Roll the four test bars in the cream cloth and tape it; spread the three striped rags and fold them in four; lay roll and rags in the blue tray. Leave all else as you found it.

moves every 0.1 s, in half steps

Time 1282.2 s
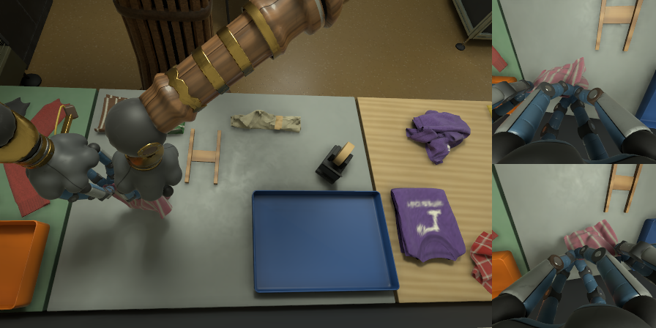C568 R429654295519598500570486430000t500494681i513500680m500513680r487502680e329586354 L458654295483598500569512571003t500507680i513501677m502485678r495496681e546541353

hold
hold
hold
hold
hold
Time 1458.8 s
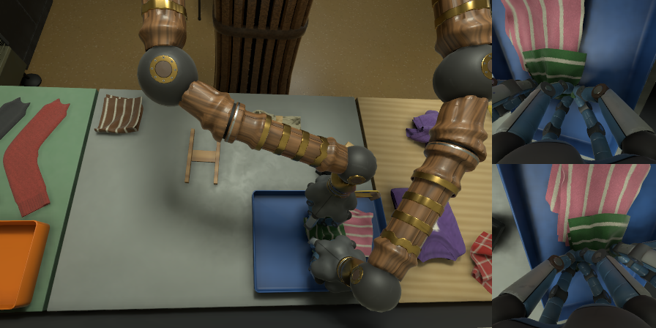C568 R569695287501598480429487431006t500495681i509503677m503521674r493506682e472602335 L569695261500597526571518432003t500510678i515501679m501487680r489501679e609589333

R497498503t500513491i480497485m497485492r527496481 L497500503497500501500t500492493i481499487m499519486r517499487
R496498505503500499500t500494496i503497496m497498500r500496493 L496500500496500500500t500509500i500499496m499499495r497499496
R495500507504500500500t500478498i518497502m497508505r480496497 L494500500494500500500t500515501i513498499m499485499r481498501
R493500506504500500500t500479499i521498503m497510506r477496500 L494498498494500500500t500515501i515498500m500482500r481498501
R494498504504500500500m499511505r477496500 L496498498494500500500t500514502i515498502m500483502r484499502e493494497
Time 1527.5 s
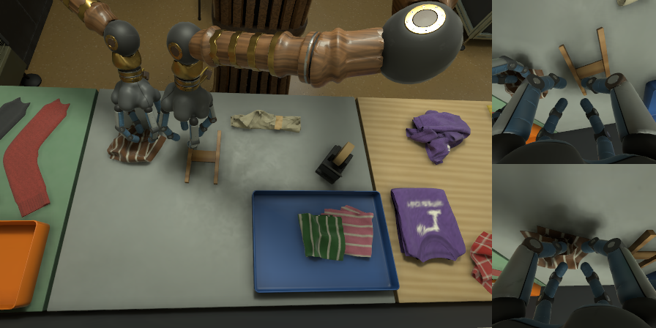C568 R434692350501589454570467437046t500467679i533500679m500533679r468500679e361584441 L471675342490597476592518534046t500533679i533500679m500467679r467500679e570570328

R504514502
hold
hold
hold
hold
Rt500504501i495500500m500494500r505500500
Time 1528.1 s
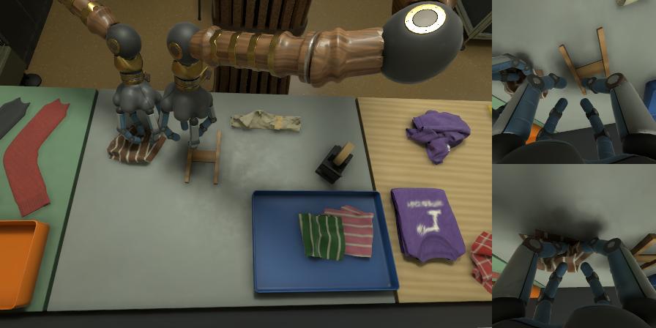C568 R435694350501589454570467437046t500468678i533500679m500533679r468500679e361585441 L471675342490597476592518534046t500533679i533500679m500467679r467500679e570570328

Rt500504500
Rt500505500i495500500m500494500r505500500
Rt500505500i495500500m500494500r505500500
Rt500505500i495500500m500494500r505500500
Rt500505500i495500500m500494500r505500500
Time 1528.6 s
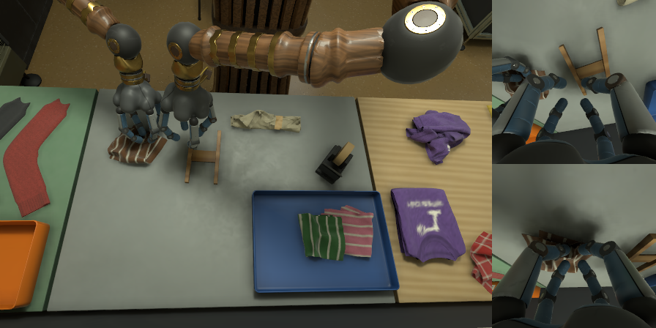C568 R435694350501589454570467437030t500475679i526500679m500525679r475500679e361585441 L471676342490597476592518534046t500533679i533500679m500467679r467500679e570570328

Rt500505500i494500500m500494500r506500500
Rt500505500i494500500m500494499r506500500
Rt500505500i494500500m500493499r506500500
Rt500505500i494500500m500494500r506500500
Rt500505500i494500500m500495500r506500500
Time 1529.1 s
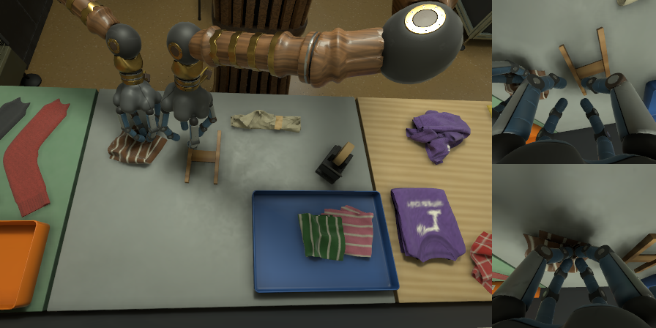C568 R435694350501589454570467437011t500484679i517500680m500515679r484500680e361585441 L471675342490597476592518534046t500533679i533500679m500467679r467500679e570570328

Rt500505500i494500500m500494500r506500500
Rt500505499i493500499m500494499r507500499
Rt500506500i493500499m500494500r507500499
Rt500506500i492499499m500493501r508500500
Rt500507499i490499500m500491500r509500500
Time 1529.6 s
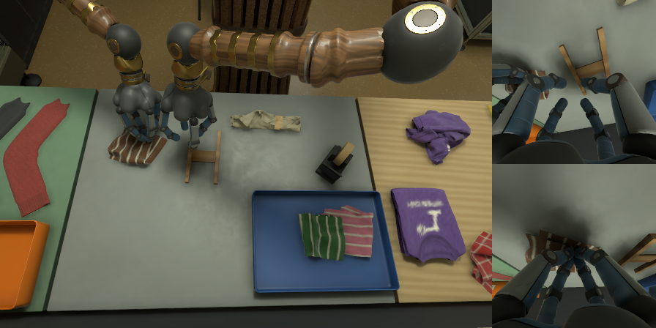C568 R435694350501589454570467437004t500488681i513501682m500511682r488500682e361585441 L471675342490597476592518534046t500533679i533500679m500467679r467500679e570570328

Rt500503498i488499498m500490498r510500498
Rt500511494i485499491m500485493r515500493
Rt500520488i471499480m500471483r529500483
Rt500529482i460499469m500459472r541501472
R501500503t500529481i458499468m500456469r544501469
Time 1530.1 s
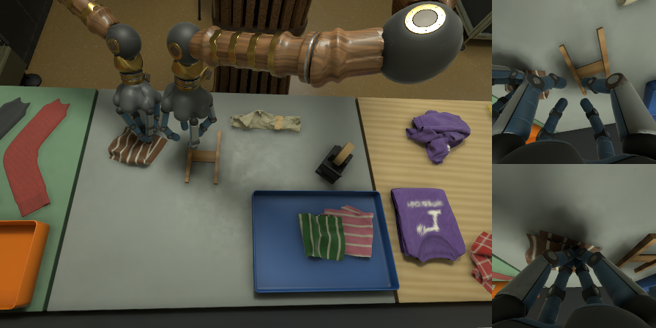C568 R435694350501589454570467437000t500490680i511502682m500509683r491500683e361585441 L471675342490597476592518534046t500533679i533500679m500467679r467500679e570570328

R500500504
R502500505
R502500505
R502500505
R501500507
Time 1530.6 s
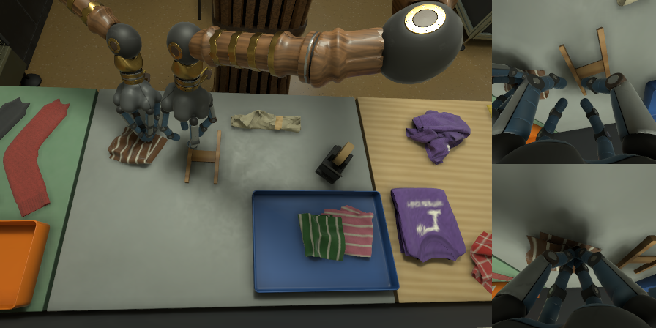C568 R434694351501589454570467437000t500490680i511502682m500509683r491500683e361586442 L471675342490597476592518534046t500533679i533500679m500467679r467500679e570570328

R501502507
R501502507
hold
R502500505
R501502507
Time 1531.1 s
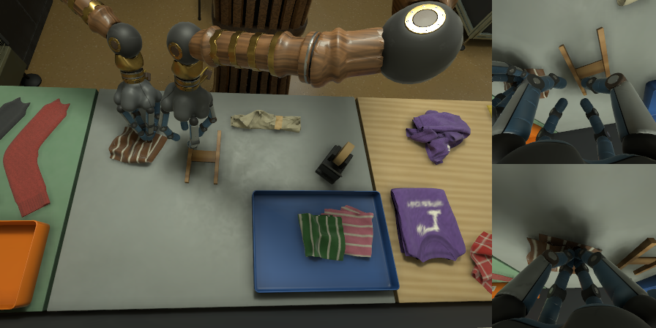C568 R434695352501589454570467437000t500490680i511502682m500509683r491500683e361586443 L471675342490597476592518534046t500533679i533500679m500467679r467500679e570570328

R501502507
R502502505
R502502505
hold
R500502504
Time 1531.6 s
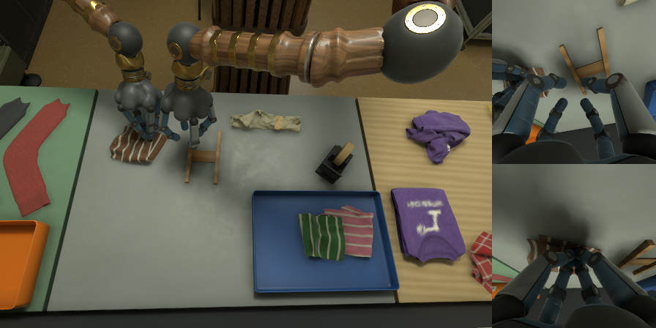C568 R435695353501589454570466437000t500491680i511502682m500509683r491500683e362586444 L471675342490597476592518534046t500533679i533500679m500467679r467500679e570570328

hold
hold
hold
R500494500
R498488499502498501500
R498484499499496502500
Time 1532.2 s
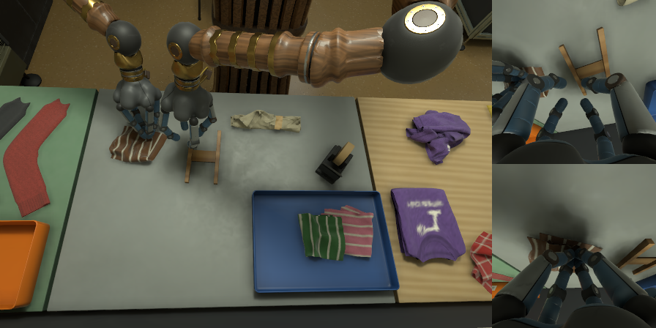C568 R434693353501589455571467438000t500491680i511502682m500509683r491500683e361584444 L471676342490597476592518534046t500533679i533500679m500467679r467500679e570570328

R498482499
R500480500500498500500
R500480500500496500500
hold
hold
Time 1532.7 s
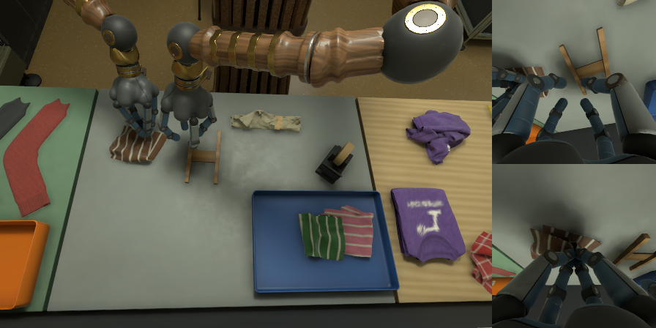C568 R434690353503589454573467440000t500491680i511502682m500509683r491500683e360580443 L471675342490597476592518534046t500533679i533500679m500467679r467500679e570570328

hold
R501498503
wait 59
R495490496502492501500
R491480490504482502500
R487474484504474500500
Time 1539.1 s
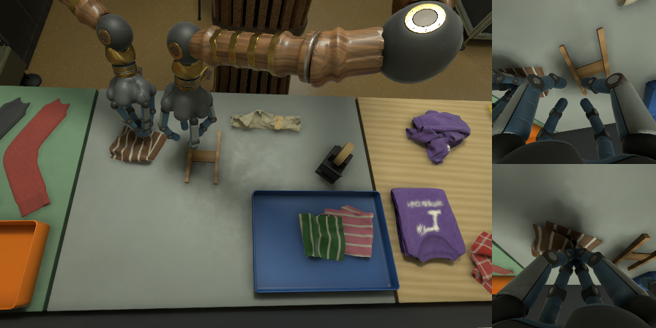C568 R432688352505589455577468444000t500490680i511502682m500509683r491500683e358574439 L471675342490597476592518534046t500533679i533500679m500467679r467500679e570570328

R484472482504470500500
R482472482504468500500
R482472480504468500500
R482476480504468502500
R482478480504466502500
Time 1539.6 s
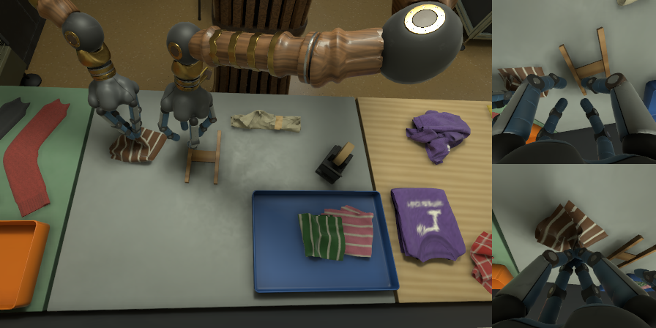C568 R428681346516591462590470467000t500491680i511501683m501509683r491500683e357547421 L471676342490597476592518534046t500533679i533500679m500467679r467500679e570570328

R481480479502466501500
R481482477502468501500 L501498503
R482484480502468501500 L490500504497502501500
R484486480501470503500e531442435 L480502507495502502500
R486490486502474501500e521470461 L475504509495502502500
